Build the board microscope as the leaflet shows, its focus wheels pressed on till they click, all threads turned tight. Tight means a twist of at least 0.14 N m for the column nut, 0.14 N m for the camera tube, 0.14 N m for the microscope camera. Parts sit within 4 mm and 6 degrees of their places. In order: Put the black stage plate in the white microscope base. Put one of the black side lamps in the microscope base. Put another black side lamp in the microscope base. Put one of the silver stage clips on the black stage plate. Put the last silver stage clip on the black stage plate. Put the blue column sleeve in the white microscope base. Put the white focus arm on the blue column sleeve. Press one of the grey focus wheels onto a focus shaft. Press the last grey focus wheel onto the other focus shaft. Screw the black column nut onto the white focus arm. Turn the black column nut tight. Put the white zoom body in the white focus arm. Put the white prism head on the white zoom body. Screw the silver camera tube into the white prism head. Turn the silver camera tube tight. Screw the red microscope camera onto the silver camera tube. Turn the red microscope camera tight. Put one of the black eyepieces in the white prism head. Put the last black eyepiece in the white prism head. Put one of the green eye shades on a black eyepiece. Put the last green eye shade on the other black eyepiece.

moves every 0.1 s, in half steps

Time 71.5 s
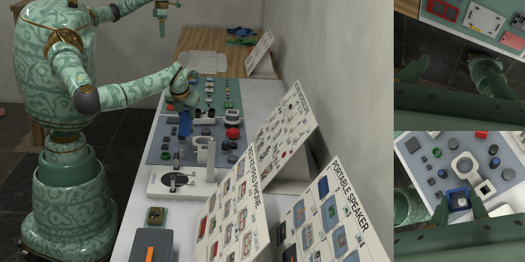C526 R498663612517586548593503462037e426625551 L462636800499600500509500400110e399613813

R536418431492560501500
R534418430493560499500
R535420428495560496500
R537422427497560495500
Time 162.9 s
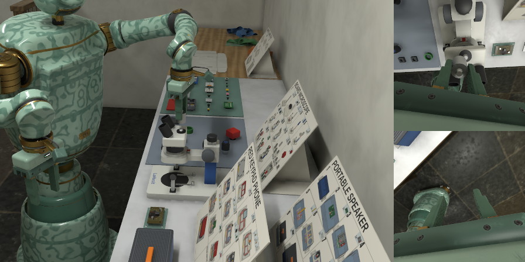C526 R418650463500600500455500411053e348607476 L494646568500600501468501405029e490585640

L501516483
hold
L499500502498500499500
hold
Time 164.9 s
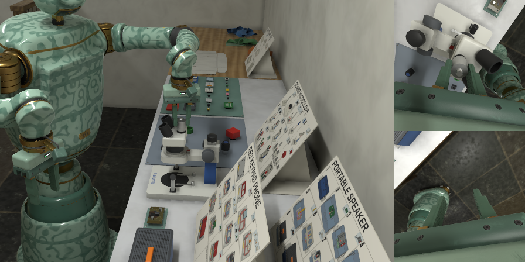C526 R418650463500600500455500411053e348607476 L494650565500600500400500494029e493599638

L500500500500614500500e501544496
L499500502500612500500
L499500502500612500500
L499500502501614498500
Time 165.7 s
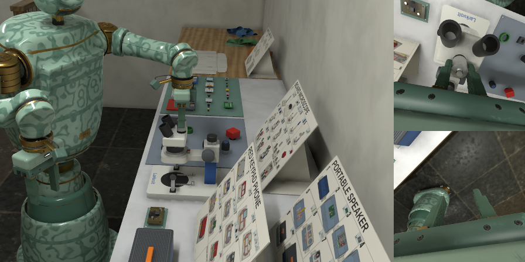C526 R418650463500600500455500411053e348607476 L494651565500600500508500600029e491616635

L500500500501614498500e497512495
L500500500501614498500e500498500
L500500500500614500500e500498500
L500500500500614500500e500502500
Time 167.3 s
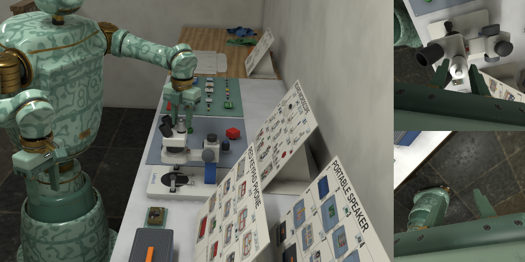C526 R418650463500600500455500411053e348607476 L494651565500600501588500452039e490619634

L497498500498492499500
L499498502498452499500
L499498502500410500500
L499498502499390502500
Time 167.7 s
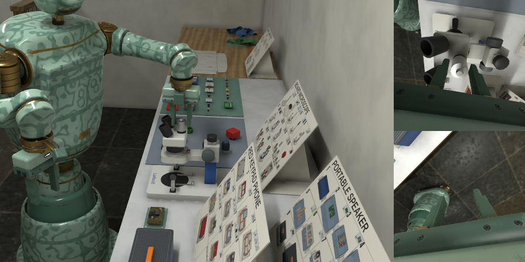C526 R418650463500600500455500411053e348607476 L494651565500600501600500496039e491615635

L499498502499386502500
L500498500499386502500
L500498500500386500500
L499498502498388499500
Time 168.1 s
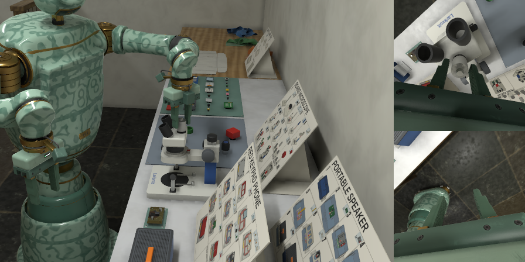C526 R418650463500600500455500411053e348607476 L494651565500600501568499573039e492607637

L499498502498388499500
L500498503499388502500
L500498500499386502500
L500500500500386500500
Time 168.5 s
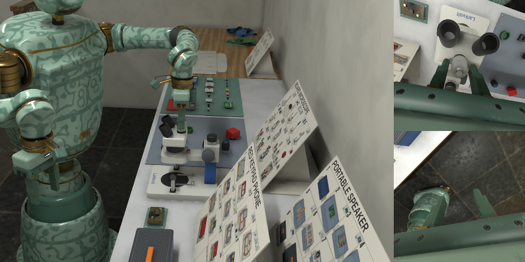C526 R419650463500600500455500411053e348607476 L494651565500600500490500599039e492599638

L499498502500388500500
L499498502497386500500
L499498502497386500500
L499498502500386500500
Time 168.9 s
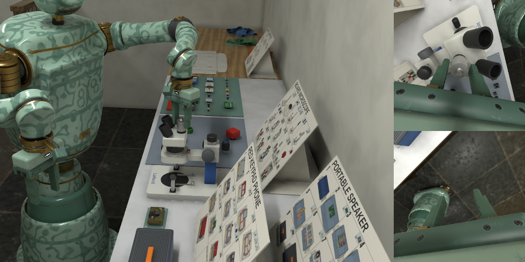C526 R418650463500600500455500411053e348607476 L494651566500600499418500558039e491591638

L498498499500386500500
L498498499499386502500
L499498502499386502500
L500498503500388500500
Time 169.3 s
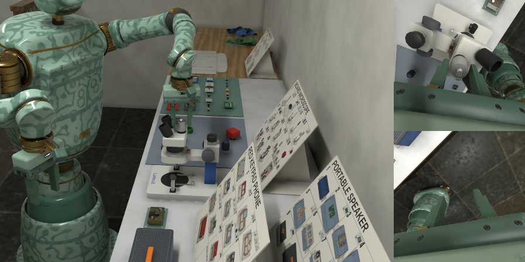C526 R418650463500600500455500411053e348607476 L494651566500600500403500476039e489583637

L499500502500388500500
L500498500497386500500
L500498500497390500500e488476496
L499498502500412500500
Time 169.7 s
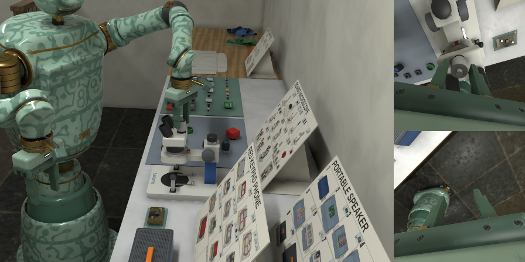C526 R418650463500600500455500411053e348607476 L494651566501600500452500412039e486577635

L499500502500440500484e498498496
L500498500500470500500
L499500502499490502500
hold
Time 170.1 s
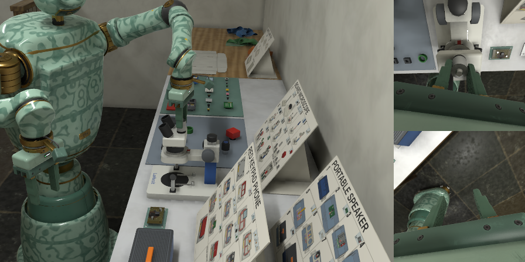C526 R418650463500600500455500411053e348607476 L494651566501600500471500404029e485576635

L499500502500508500493
L499500502500548500500
L499500502500592500500
L499500502500610500500
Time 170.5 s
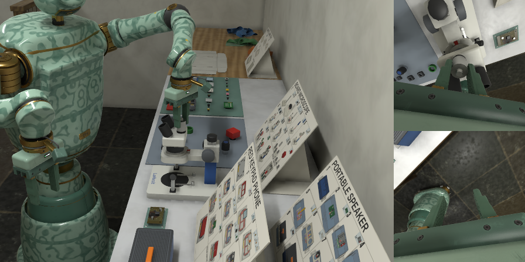C526 R418650463500600500455500411053e348607476 L494651566501600500431500427029e487580636

L500500500500614500500
L500500500500614500500
L500500500500612500500
L499500502500614500500
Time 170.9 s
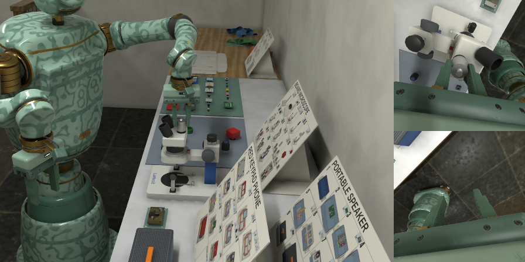C526 R418650463500600500455500411053e348607476 L494651565500600500400500504029e491589638

L499500502500614500500e507530504
L499500502501614498500
L500500500501614498500
L500500500500614500500
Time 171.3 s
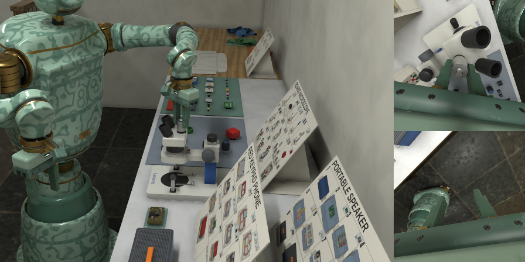C526 R418650463500600500455500411053e348607476 L494651565500600500438500578029e492596638

L500500500500614500500
L500500500500614500500
L500500500500614500500
L500500500501614498500
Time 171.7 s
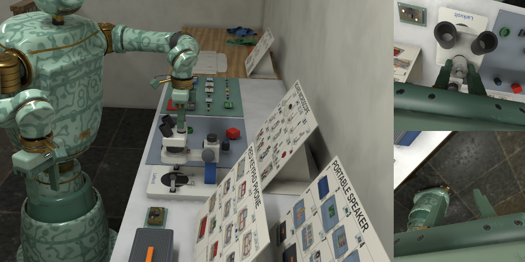C526 R418650463500600500455500411053e348607476 L494651565499600500519500598029e493604637

L500500500500614500500
L500500500500614500500
L500500500500614500500
L500500500500612500500
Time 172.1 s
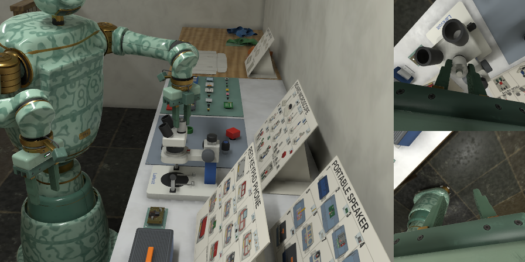C526 R418650463500600500455500411053e348607476 L494651565500600501587500550029e492611636

L500500500500614500500
L500500500500614500500
L500500500500610500500
L499500502500586500500
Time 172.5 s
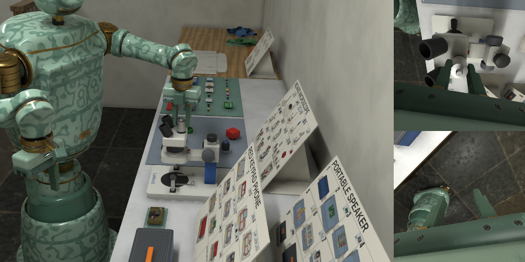C526 R418650463500600500455500411053e348607476 L494651565500600501596500471029e491618634

L499500502498560499500
L497500500500532500500
hold
L500500500500502500500
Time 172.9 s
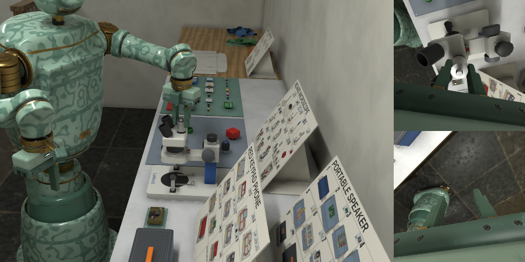C526 R419650463500600500455500411053e348607476 L494651565501600501588500452029e490620633

hold
hold
L500500500500500500510
L500500500500500500509
hold
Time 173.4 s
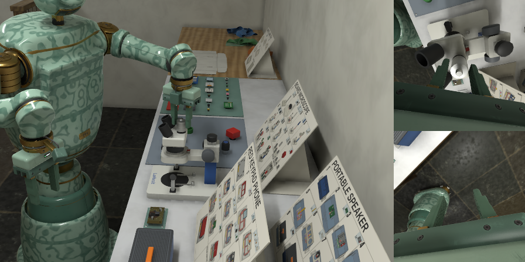C526 R418650463500600500455500411053e348607476 L494651565501600501588500452038e490620633

hold
L499498502500492500500
L499498502500452500500
L499498502499410502500
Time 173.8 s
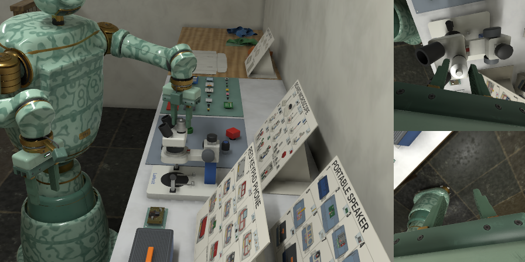C526 R418650463500600500455500411053e348607476 L494651565501600501591500458038e490619634

L499498502497390500500
L500498500498386499500
L500498500500386500500
L499498502499386502500
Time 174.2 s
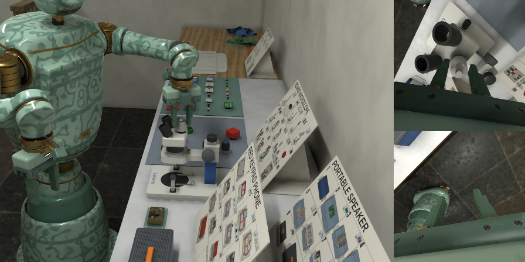C526 R418650463500600500455500411053e348607476 L494651565500600501588499547038e492610636

L499498502497386500500
L499498502498386499500
L499498502500386500500
L498498499499388502500
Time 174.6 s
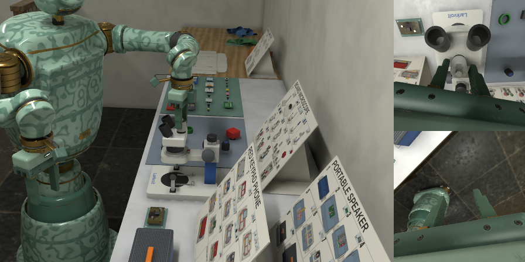C526 R418650463500600500455500411053e348607476 L494651566500600500522500598038e493602638

L500498500499386502500
L499498502499386502500
L499498502500386500500
L500500500500386500500
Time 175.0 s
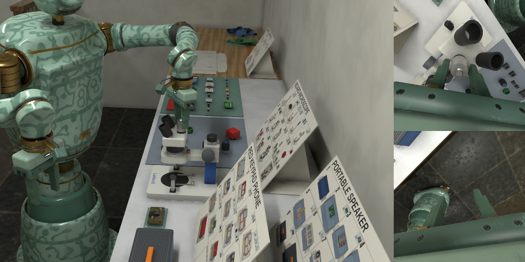C526 R418650463500600500455500411053e348607476 L494651566500600500450500586038e492594638

L500500500498386499500
L499498502497388500500
L499498502499386502500
L499498502499386502500
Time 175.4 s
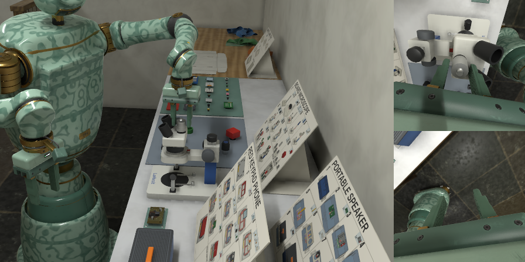C526 R418650463500600500455500411053e348607476 L494651566500600500400500508038e490587638

L500498500500386500500
L499498502500386500500
L499498502499388502500
L499498502497392500500
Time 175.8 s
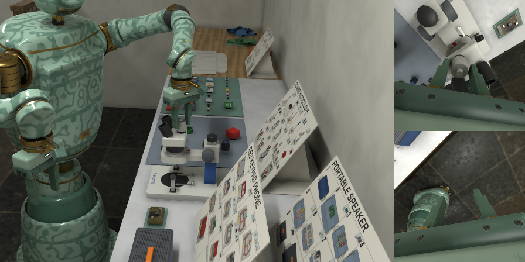C526 R418650463500600500455500411053e348607476 L494651566501600500429500430038e487579636

L500498500500412500500
L500498500500440500485e494490495
L499498502500470500500
L499500502500490500500
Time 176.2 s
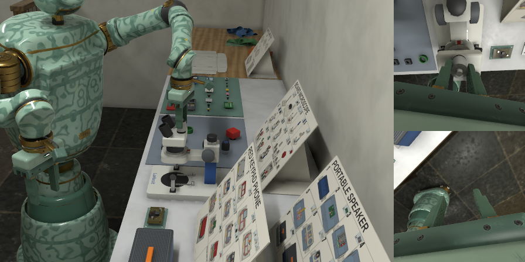C526 R418650463500600500455500411053e348607476 L494651566501600500469501405029e485576635

hold
L499500502500508500493
L499500502500548500500
L499500502500592500500
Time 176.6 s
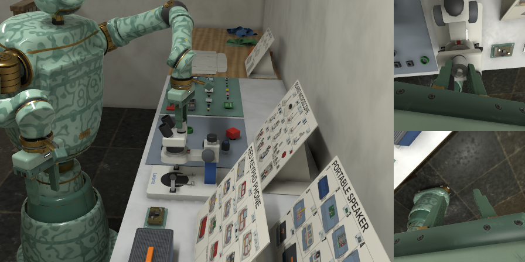C526 R418650463500600500455500411053e348607476 L494651566501600500457501410029e486577635

L499500502500612500500
L499500502500614500500
L500500500500614500500
L500500500500614500500
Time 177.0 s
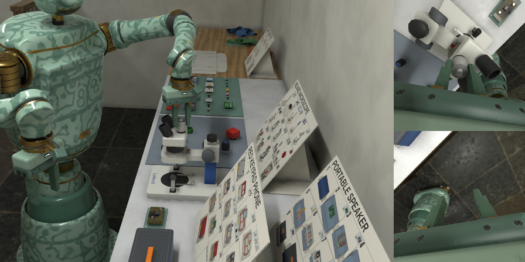C526 R418650463500600500455500411053e348607476 L494651565501600500404500473029e490586638

L499500502500612500500
L499500502500612500500
L499500502501614498500
L500500500503616500500
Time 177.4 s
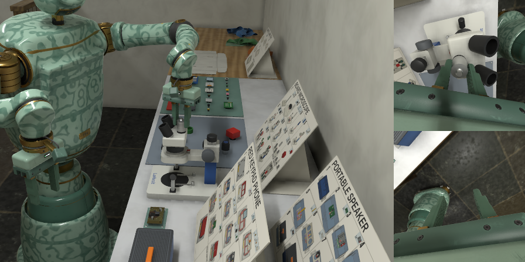C526 R418650463500600500455500411053e348607476 L494651565500600500416501554029e492595638

L500500500502614501500
L500500500500614500500
L499500502500614500500
L500500500500614500500
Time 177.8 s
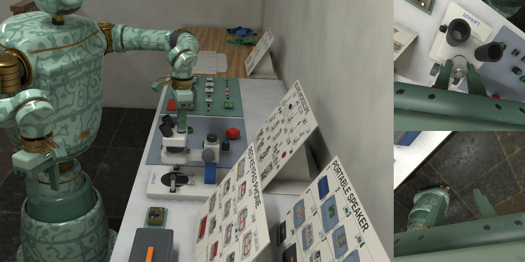C526 R418650463500600500455500411053e348607476 L494651566500600500487500599029e493603638

L500500500500614500500
L500500500500612500500
L500500500501614498500
L500500500500614500500
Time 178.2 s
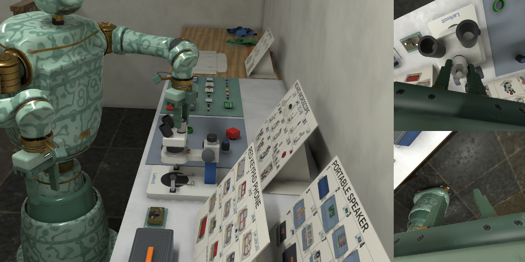C526 R418650463500600500455500411053e348607476 L494651566500600501566499575029e492610636

L500500500500614500500
L500500500500612500500
L500500500500612500500
L500500500500608500500e495522493
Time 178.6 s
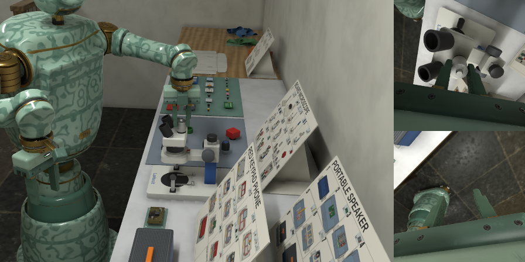C526 R418650463500600500455500411053e348607476 L494651566500600501600500499029e491617634

L500500500500588500500
L498500499500560500500
L497500500500532500500
hold
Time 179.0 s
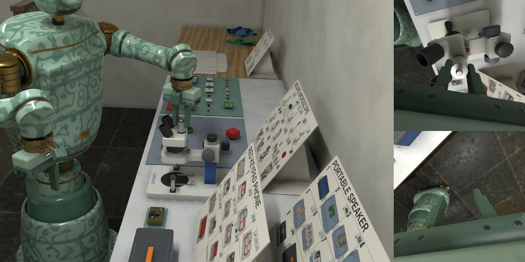C526 R418650463500600500455500411053e348607476 L494651565501600501588500453029e490620633

hold
L500500500500500500510
L500500500500500500509
hold
